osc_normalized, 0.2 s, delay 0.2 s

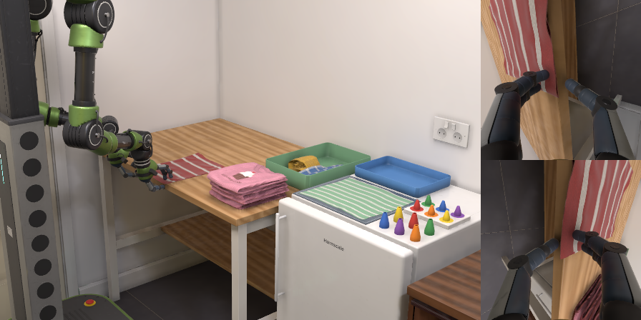R 404 -76 -3, 70 17 -69, 67 17 72, 27, tips 0 -12 146, 12 26 147, -12 40 147. L 398 99 -3, 70 -17 -70, -68 17 -72, 30, tips 0 15 146, 12 -26 147, -12 -39 147. Base. Camera -856 -2229 956, 57 75 -33, 80 -61 0

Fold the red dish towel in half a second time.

[-0.016, 0.002, 0.010, 0.014, -0.049, 0.000, 0.77, 0.000, 0.022, -0.006, 0.000, -0.023, -0.005, 0.000, 0.000, 0.000, -0.024, -0.001, 0.009, -0.003, -0.040, -0.006, 0.69, 0.000, -0.018, 0.000, 0.000, 0.011, 0.004, 0.000, 0.000, 0.000, 0.000, 0.000, 0.000]
